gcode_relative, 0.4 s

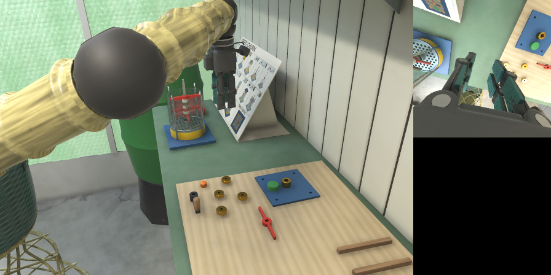R 760 -87 207, 0 0 -100, -11 -99 0, 35. Base. Camera 445 -900 555, 26 84 -47, 94 -33 -6

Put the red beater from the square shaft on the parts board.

G91 G1 X-23.7 Y85.9 Z35.9
